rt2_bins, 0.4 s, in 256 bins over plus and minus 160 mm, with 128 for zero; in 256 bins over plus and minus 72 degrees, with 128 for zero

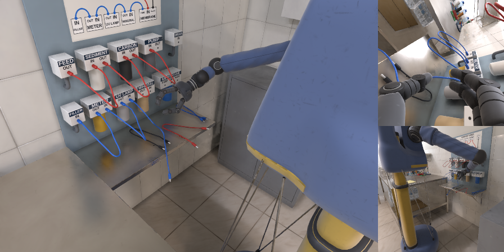R 762 -14 974, 17 88 -44, 52 29 80, 38, tips 0 -31 177, 15 29 178, -15 29 179. Base. Camera -124 678 1644, 58 -58 -57, -69 -73 4

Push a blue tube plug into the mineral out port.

0 66 110 92 148 169 102 186 128 127 128 128 129 128 128 129 128 128 128 128
